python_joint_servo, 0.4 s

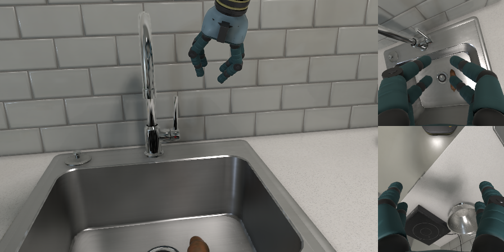R joints 117 10 -94 77 115 -97 -23, 458 14 367, 0 0 -100, 0 100 0, 112, tips 19 -66 131, 19 66 131, -19 66 131, -19 -66 131. L joints 7 118 -24 107 -98 60 -43, 421 583 245, 22 44 -87, 50 -82 -28, 27, tips 19 21 131, 19 -22 131, -19 -22 131, -19 22 131. Torso joints 840. Camera -117 206 354, 72 60 -34, 63 -78 -3
right.servo_j([2.036, 0.173, -1.635, 1.336, 2.013, -1.693, -0.395])
right.gripper.move(0.112)
right.move_thumb(0.019, -0.066, 0.131)
right.move_index(0.019, 0.066, 0.131)
right.move_middle(-0.019, 0.066, 0.131)
right.move_ring(-0.019, -0.066, 0.131)
left.servo_j([0.121, 2.066, -0.417, 1.873, -1.709, 1.049, -0.747])
left.gripper.move(0.027)
left.move_thumb(0.019, 0.021, 0.131)
left.move_index(0.019, -0.022, 0.131)
left.move_middle(-0.019, -0.022, 0.131)
left.move_ring(-0.019, 0.022, 0.131)
torso.move(0.840)

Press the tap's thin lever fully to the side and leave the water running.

left.servo_j([-0.142, 1.953, -0.279, 1.743, -2.119, 1.048, -0.318])
left.gripper.move(0.023)
left.move_thumb(0.019, 0.019, 0.131)
left.move_index(0.019, -0.020, 0.131)
left.move_middle(-0.019, -0.020, 0.131)
left.move_ring(-0.019, 0.020, 0.131)
